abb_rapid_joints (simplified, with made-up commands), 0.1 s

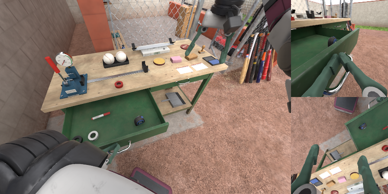R joints 115 7 6 -157 116 -160, 525 2 520, 0 0 -100, 0 100 0, 100. L joints -49 4 85 -35 51 -136, 196 248 88, 95 -27 -16, -23 -94 26, 0. Torso joints 811. Camera 116 31 709, 58 29 -76, 45 -89 0
T_ROB_R: MoveAbsJ [114.5,7.3,6.3,-156.5,115.7,-159.8], v10, fine, tool0;
T_ROB_R: g_MoveTo 100.0;
T_ROB_L: MoveAbsJ [-48.7,4.2,85.1,-35.3,51.3,-135.6], v10, fine, tool0;
T_ROB_L: g_MoveTo 0.0;
Set_torso [811.1];

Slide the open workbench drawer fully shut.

T_ROB_L: MoveAbsJ [-42.9,8.6,82.9,-29.5,48.2,-135.5], v300, fine, tool0;
